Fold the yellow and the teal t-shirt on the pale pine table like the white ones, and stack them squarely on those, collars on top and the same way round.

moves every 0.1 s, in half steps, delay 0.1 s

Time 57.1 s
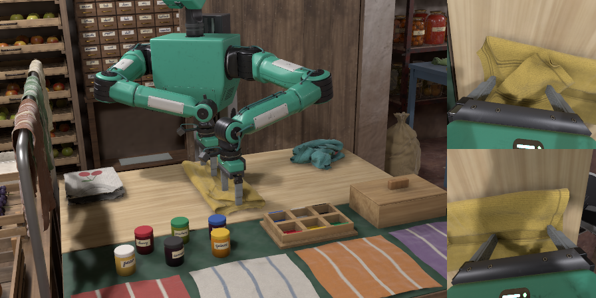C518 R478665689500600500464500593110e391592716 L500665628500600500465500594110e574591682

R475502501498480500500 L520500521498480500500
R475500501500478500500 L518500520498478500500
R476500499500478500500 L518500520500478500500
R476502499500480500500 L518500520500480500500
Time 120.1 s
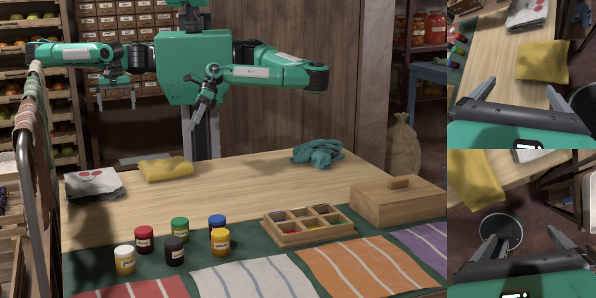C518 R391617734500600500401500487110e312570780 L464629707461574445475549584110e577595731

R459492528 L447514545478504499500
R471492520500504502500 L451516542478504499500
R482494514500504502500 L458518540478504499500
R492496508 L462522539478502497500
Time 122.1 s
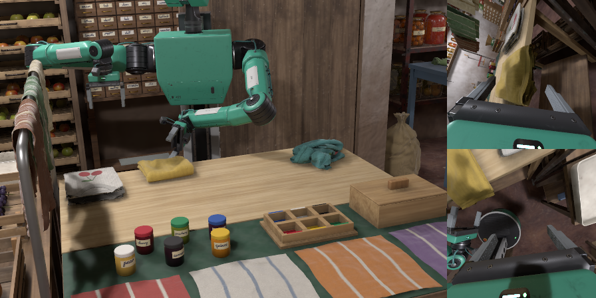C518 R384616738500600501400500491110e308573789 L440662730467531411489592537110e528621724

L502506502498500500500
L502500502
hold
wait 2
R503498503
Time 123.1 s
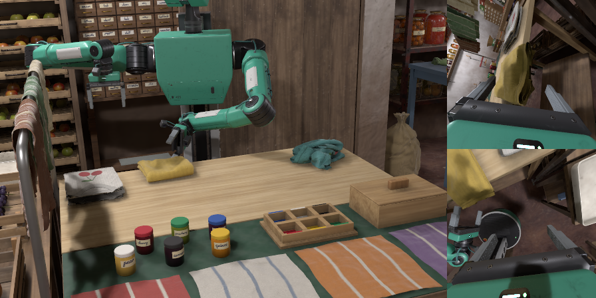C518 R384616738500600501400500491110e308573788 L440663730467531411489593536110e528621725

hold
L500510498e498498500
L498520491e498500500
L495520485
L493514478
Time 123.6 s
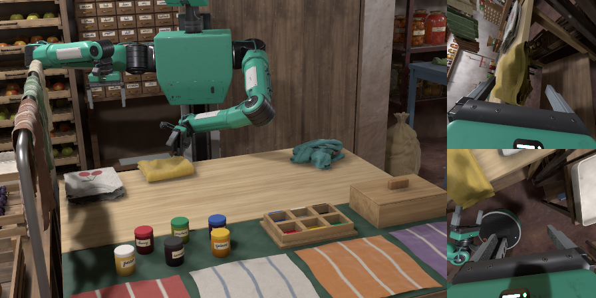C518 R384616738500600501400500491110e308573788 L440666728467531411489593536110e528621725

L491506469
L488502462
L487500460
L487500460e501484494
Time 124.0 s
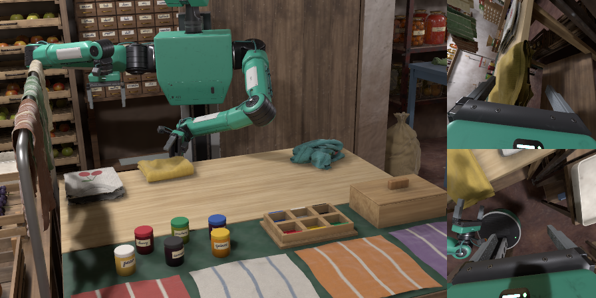C518 R384616738500600501400500491110e308573788 L437668721467531411489593536110e529620724

L490498465e499482494
L492496472
L496498483
hold
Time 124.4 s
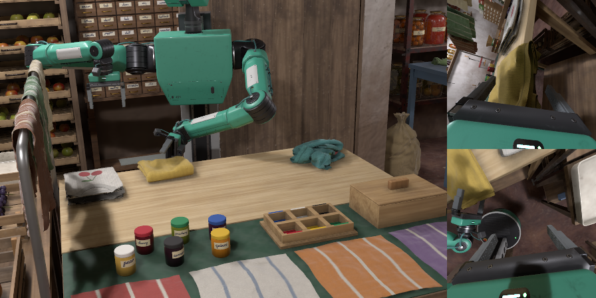C518 R384616738500600501400500491110e308573788 L435668714467531411489593536110e529618723

hold
hold
L502494502500500500460
L502492502500500500460
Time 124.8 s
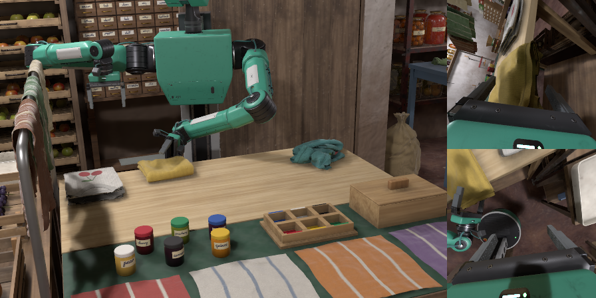C518 R384616738500600501400500491110e308573788 L435668714467531411489593536098e529617723

L502490502500500500460
L502490502500500500460
L502490502500500500460
L502492502500500500490
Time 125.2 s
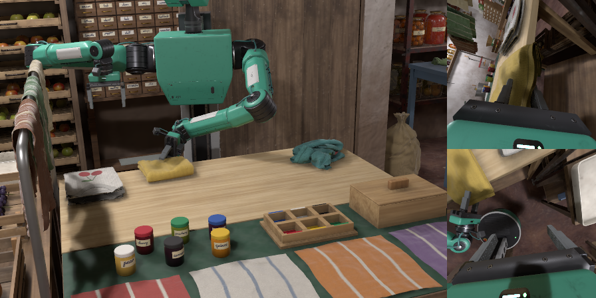C518 R384616738500600501400500491110e308573788 L435666714467531411489593536018e529617723

L502494500500500502491
L502496500500500502490
L502498502500500500490
L502498502500500500494
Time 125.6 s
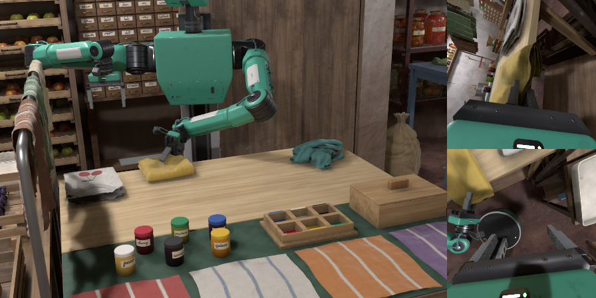C518 R384616738500600501400500491110e308573788 L435665714467531411489593536015e530616723

L502498502498500500492
L502498500498500500495
L502498502500500500500
hold
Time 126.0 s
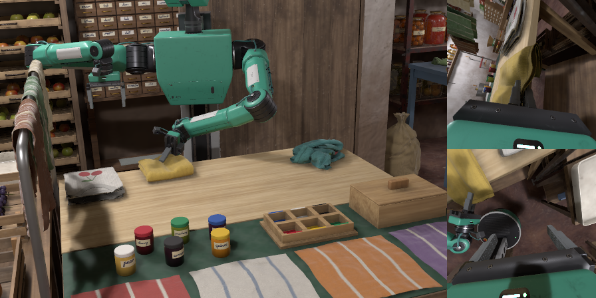C518 R384616738500600501400500491110e308573788 L435665714467530410489593535005e529616723

L502500502
hold
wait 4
L502492500506500501500
L502484498510500502500
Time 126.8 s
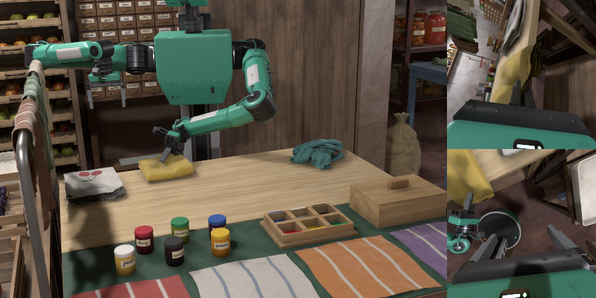C518 R384616738500600501400500491110e308573788 L435665714467530411489593536005e529617723

L503480497513500505500
L503478497515500506500e518480494
L503472495519500506500
L504468493519500506500
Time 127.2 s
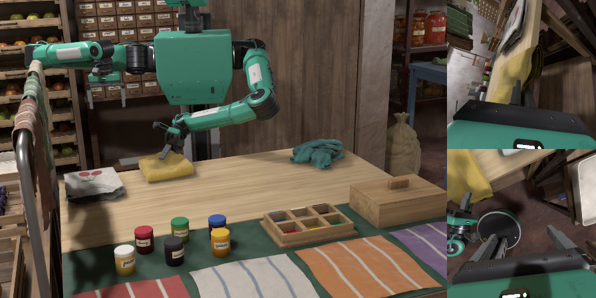C518 R384616738500600501400500491110e308573788 L435661713466539414486588545004e534613722

L504468491521500507500
L505466487523500507500
L506464485527500508500
L508462483529500509500
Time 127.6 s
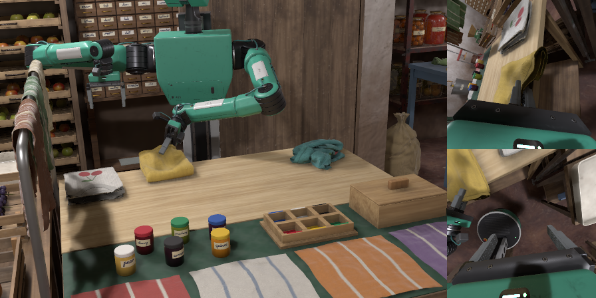C518 R384616738500600501400500491110e308573788 L436655711464549420482580557004e539609721

L509460479529500509500e542462497
L510456476529500509500
L511456472529500509500
L511456470531500509500
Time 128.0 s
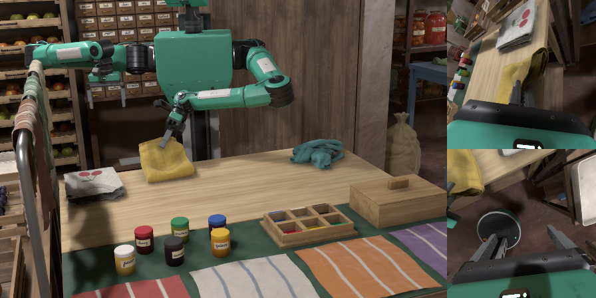C518 R384616738500600501400500491110e308573788 L437646705460563434477563574004e550600721

L511454470531500509500
L511454468531500509500
L512454464531500509500
L512456464531500509500
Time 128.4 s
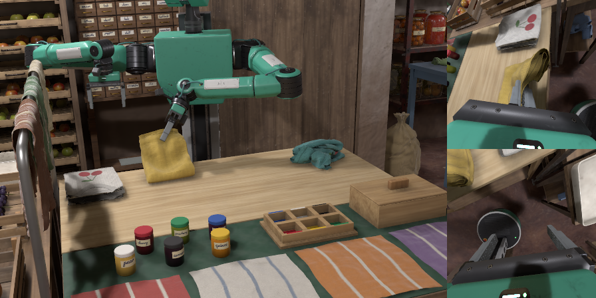C518 R384616738500600501400500491110e308573788 L440637698456574449474544586004e557594722

L515456462529500509500
L514456464527500508500
L511456468527500508500
L508454475525500508500
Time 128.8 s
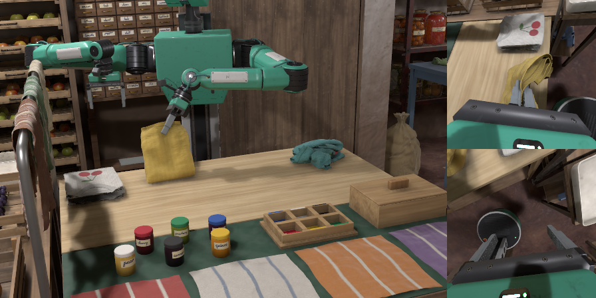C518 R384616738500600501400500491110e308573788 L442629691451579463472526593004e560591723

L501452480521500507500e493478496
Re500500498 L495450485517500506500e488478497
L491448488515500506500
L488450489514498503500
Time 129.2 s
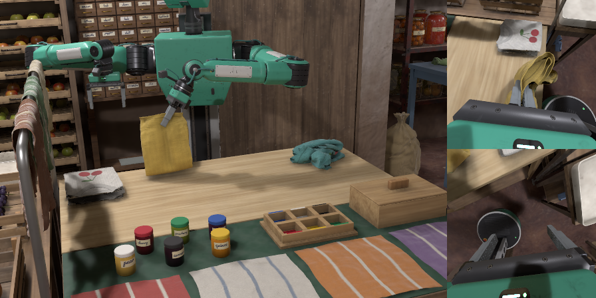C518 R384616738500600501400500491110e308573788 L442618686447581477471508596004e559585722

L486458491512498503500
L487462495508500502500
L492476498503500503500
L500490500502500502500
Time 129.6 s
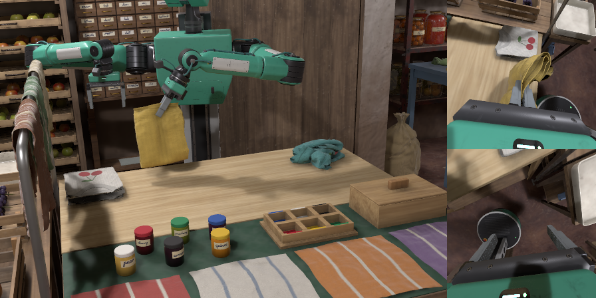C518 R384616738500600501400500491110e308573788 L439610684445582483471500596004e555583721

hold
hold
hold
hold
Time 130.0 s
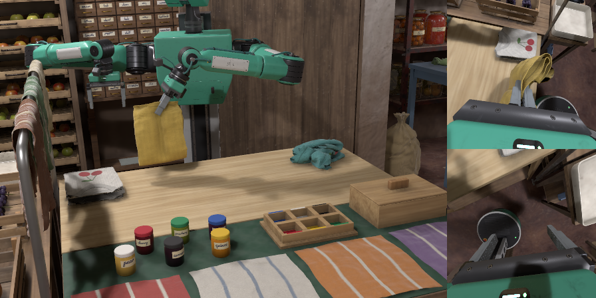C518 R384616738500600501400500491110e308573788 L439610684445582483471500596004e555583721

hold
hold
hold
hold
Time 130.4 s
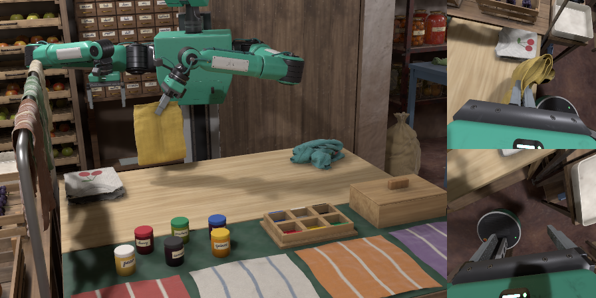C518 R384616738500600501400500491110e308573788 L439610684445582483471500596004e555583721

hold
hold
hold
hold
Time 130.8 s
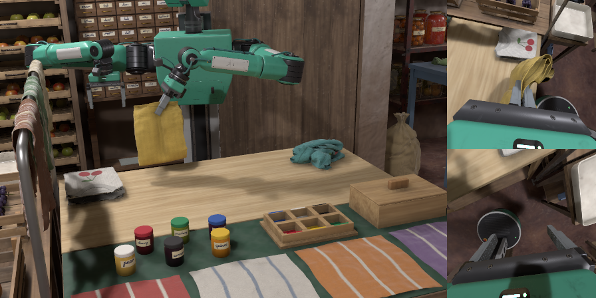C518 R384616738500600501400500491110e308573788 L439610684445582483471500596004e555583721

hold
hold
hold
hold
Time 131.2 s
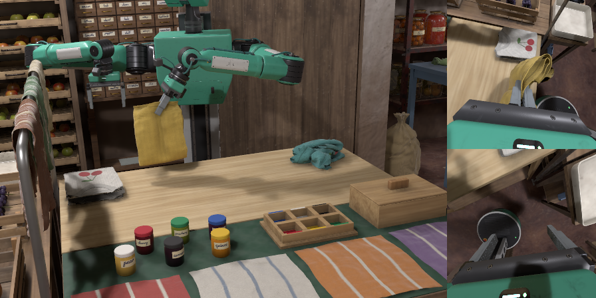C518 R384616738500600501400500491110e308573788 L439610684445582483471500596004e555583721

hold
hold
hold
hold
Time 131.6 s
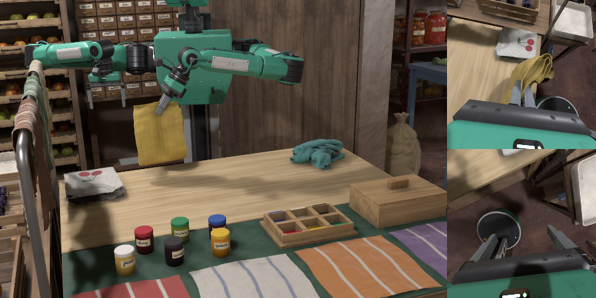C518 R384616738500600501400500491110e308573788 L439610684445582483471500596004e555583721

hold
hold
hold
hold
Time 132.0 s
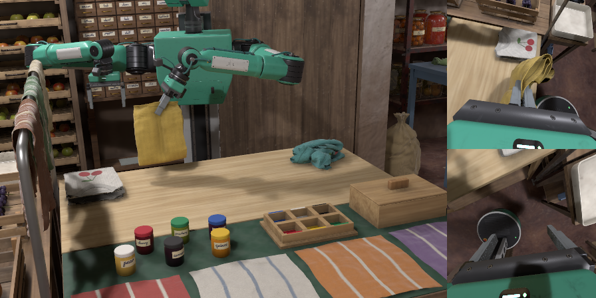C518 R384616738500600501400500491110e308573788 L439610684445582483471500596004e555583721

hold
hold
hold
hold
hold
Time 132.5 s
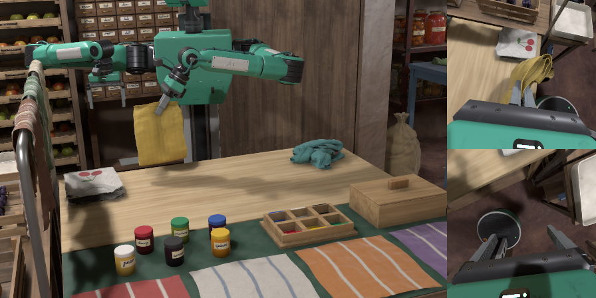C518 R384616738500600501400500491110e308573788 L439610684445582483471500596004e555583721

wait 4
B505499493
B516498477
B529497459
B540495445
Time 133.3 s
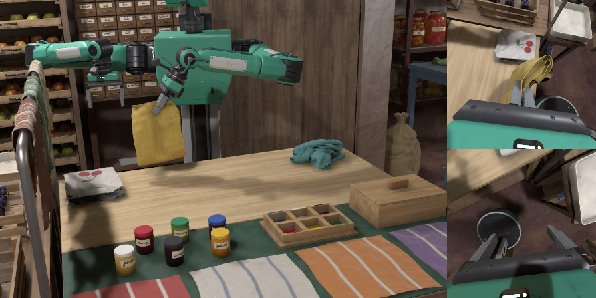C518 R382616739499600500400499493110e307573790 L435609683444581484473500596004e552583716

B546494437
L500498502 B546494436
B543494439
B535495450
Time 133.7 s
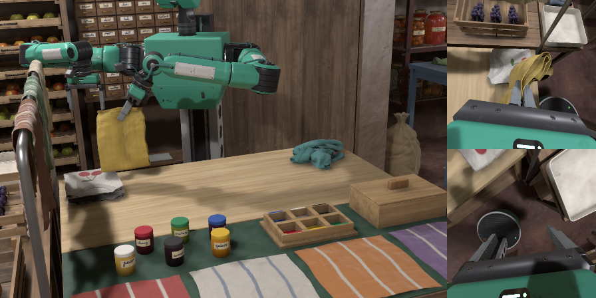C518 R360617736500600501401500513110e296573803 L401610670443582496493499600004e520583678

B523497467
B510499485
hold
hold
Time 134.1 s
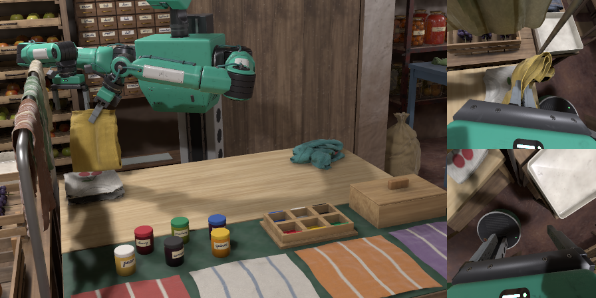C518 R351617737500600501402500521110e294573808 L387610668443582501501500600004e510583669

hold
hold
hold
hold
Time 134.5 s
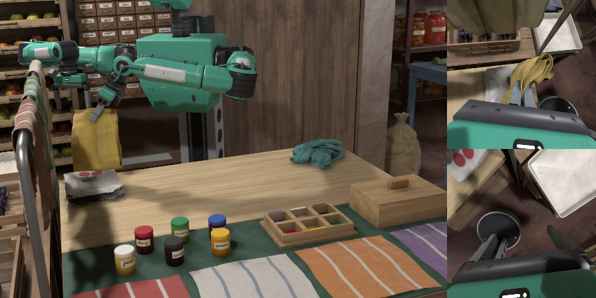C518 R352616737500600501402500521110e294573808 L387610669442582501501500600004e510583669

hold
hold
hold
hold
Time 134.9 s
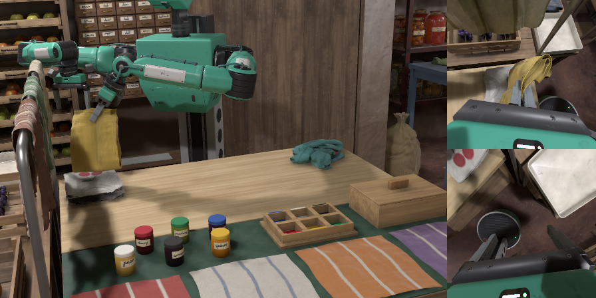C518 R352616737500600501402500521110e294573808 L387610669442582501501500600004e510583669

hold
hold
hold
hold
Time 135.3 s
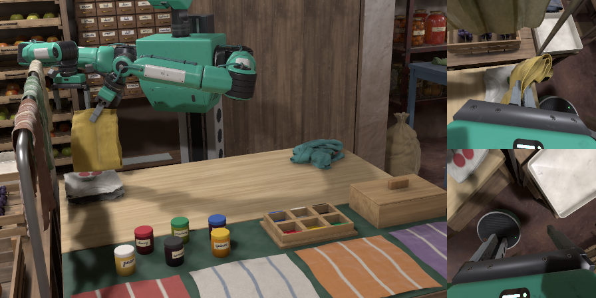C518 R352616737500600501402500521110e294573808 L387610669442582501501500600004e510583669

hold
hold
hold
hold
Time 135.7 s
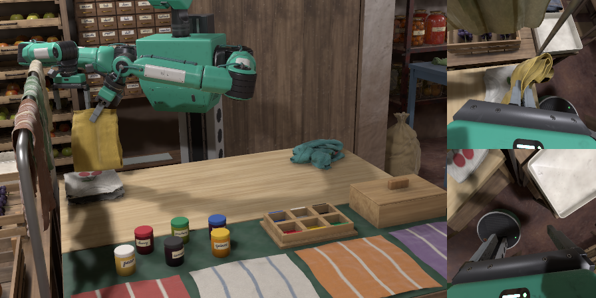C518 R352616737500600501402500521110e294573808 L387610669442582501501500600004e510583669

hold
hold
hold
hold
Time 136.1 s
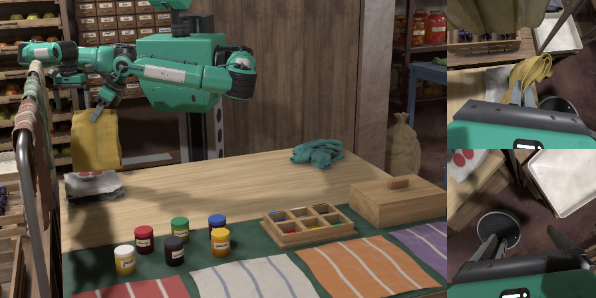C518 R352616737500600501402500521110e294573808 L387610669442582501501500600004e510583669

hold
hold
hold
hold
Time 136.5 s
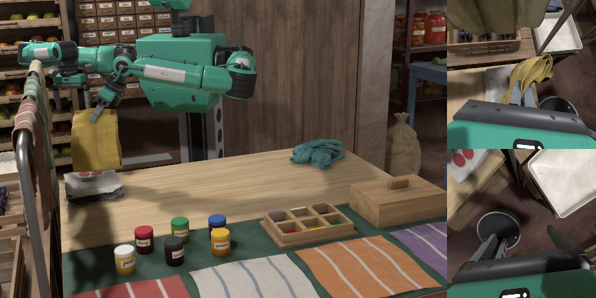C518 R352616737500600501402500521110e294573808 L387610669442582501501500600004e510583669

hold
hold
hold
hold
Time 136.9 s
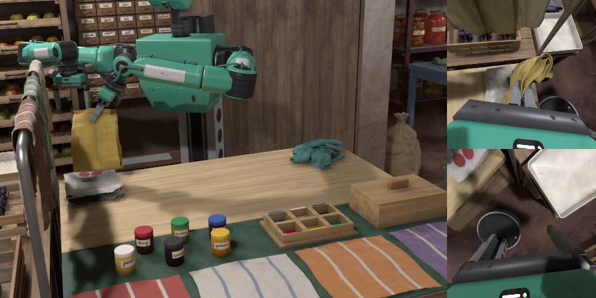C518 R352616737500600501402500521110e294573808 L387610669442582501501500600004e510583669

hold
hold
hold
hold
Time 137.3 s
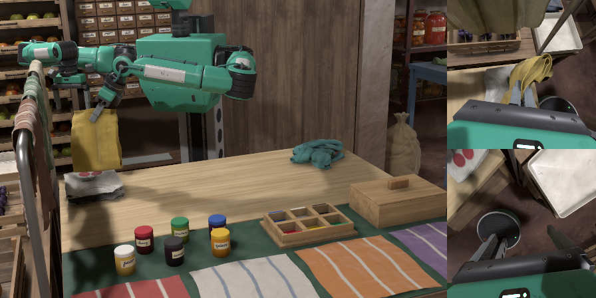C518 R352616737500600501402500521110e294573808 L387610669442582501501500600004e510583669

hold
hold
R504498499498498500500 L500496502500498500500
R505496497494496501500 L497492503500494500500
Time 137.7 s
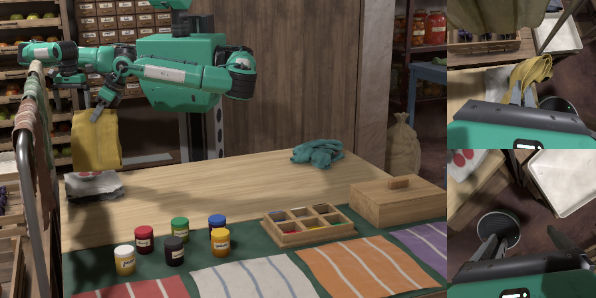C518 R352616737500600501402500521110e294573808 L387610669442582501501500600004e510583669

R506496493492494500500 L495490505500490500500
R508494492490492500500 L492488506500486500500
R511494488486490499500 L488486508500484500500
R513494489484488498500 L488484508500482500500
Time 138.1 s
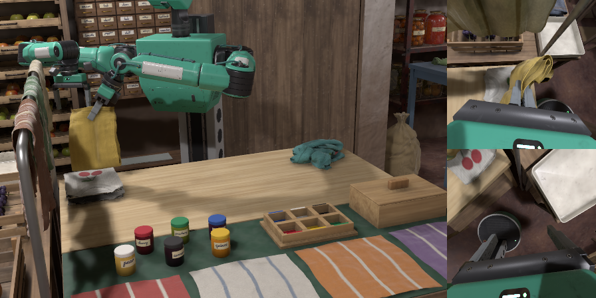C518 R353616735500600493401501515110e294574809 L385608669443582495491499600004e507581669

R513494487482486498500 L486482509500478500500
R514492485482486500500 L485484511500476500500
R516492483480484499500 L485488511498474500500
R516492483480484499500 L487492511498476500500
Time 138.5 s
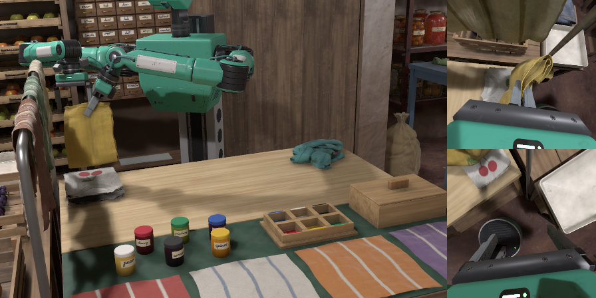C518 R355615732502598482400503506110e294574811 L382605671444582487476500597004e504577670

R516492483480484498500 L488494518500484500500
R516492483478486497500 L487496520
R516494485478488497500 L489498520
R515492487480488498500 L490500518
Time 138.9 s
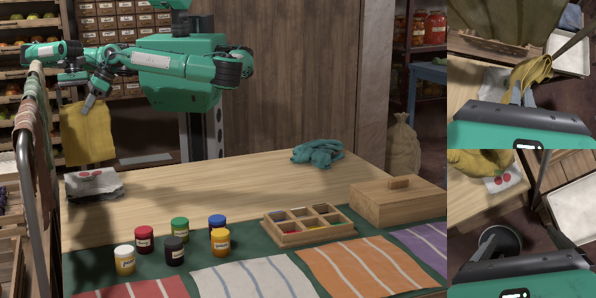C518 R358614728507594467400505494110e294576814 L378604674446582481467500594004e499575671

R515492489482488498500 L492500519
R515494489484490500500 L492500517
R512494491486492499500 L494500517e491494502
R510494492488492499500 L497502514
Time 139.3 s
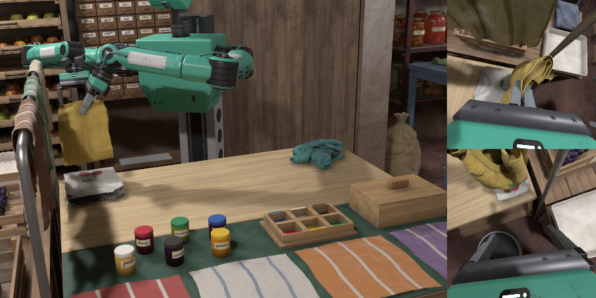C518 R361613725511589456401504485110e294578818 L376605678446582481467500595004e495574671

R509496496492494500500 L497500512
R507498497494496499500 L498502508
R505498497496498499500 L501500504
hold
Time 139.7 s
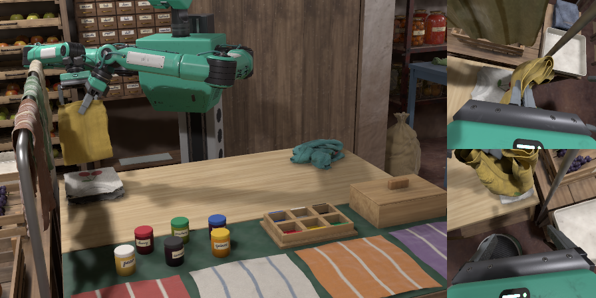C518 R361612724513587452402504481110e295578819 L375606679446582481467500595004e494574671

hold
hold
hold
hold
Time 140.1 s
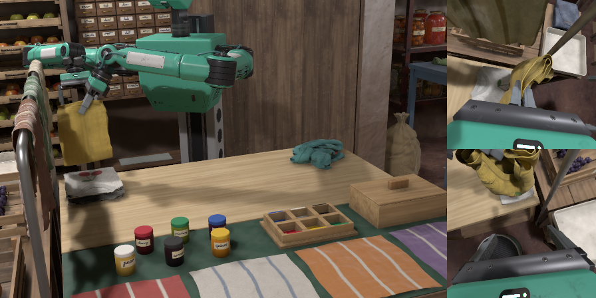C518 R362612724513587452402504481110e295578819 L375606680446582481467500595004e494574671

hold
hold
hold
hold
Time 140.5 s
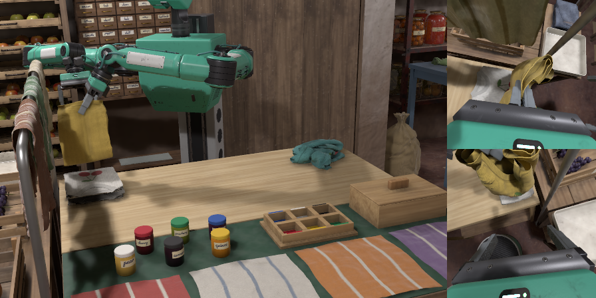C518 R362612724513587452402504481110e295578819 L375606680446582481467500595004e494574671

hold
hold
hold
hold
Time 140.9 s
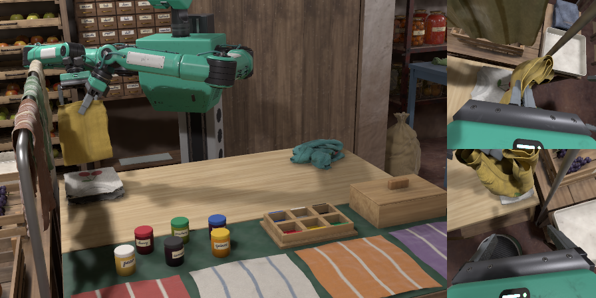C518 R362612724513587452402504481110e295578819 L375606679446582481467500595004e494574671

hold
hold
hold
hold
